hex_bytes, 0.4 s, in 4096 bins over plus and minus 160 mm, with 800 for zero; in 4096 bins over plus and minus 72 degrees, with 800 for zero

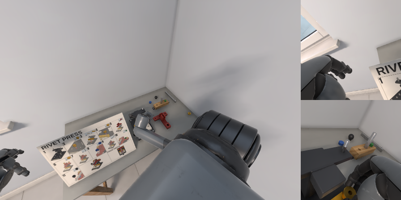R -37 701 437, -16 98 11, 54 0 84, 19, tips 17 30 123, 25 67 124, 6 66 124, -13 41 59. L -544 490 96, 1 100 1, 82 0 -58, 96, tips 17 13 122, 29 -106 123, 6 -107 125, -18 -107 121. Base. Head -44 47. Camera 1546, 0 73 69, 100 0 0

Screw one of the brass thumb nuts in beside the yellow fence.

7FF8077F98617FC5FAC1D7E472283880E88B81E80087382180080081D800800800800800800000800800800800800800800800800800800800800800800800800
